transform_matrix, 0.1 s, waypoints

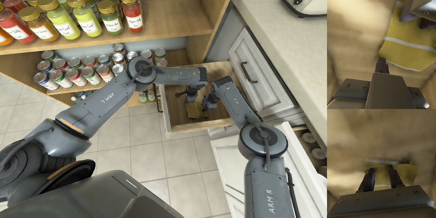R 608 -65 467, -3 4 -100, -84 -55 0, 39. L 577 59 476, -4 -2 -100, -79 -61 4, 0. Base. Head 31 69. Camera 208 29 1185, 31 19 -93, 52 -85 0
right matrix: 0.548 -0.836 -0.026 0.608 -0.835 -0.549 0.044 -0.065 -0.051 -0.002 -0.999 0.467; gripper: 0.039
left matrix: 0.615 -0.788 -0.036 0.577 -0.789 -0.614 -0.017 0.059 -0.009 0.039 -0.999 0.476; gripper: 0.000
base: 0.000 0.000 0.000
head: 0.548 1.201

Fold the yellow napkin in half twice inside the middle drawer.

right matrix: 0.548 -0.836 -0.026 0.608 -0.835 -0.549 0.044 -0.065 -0.051 -0.002 -0.999 0.465
left matrix: 0.614 -0.789 -0.022 0.572 -0.789 -0.613 -0.039 0.051 0.017 0.042 -0.999 0.479
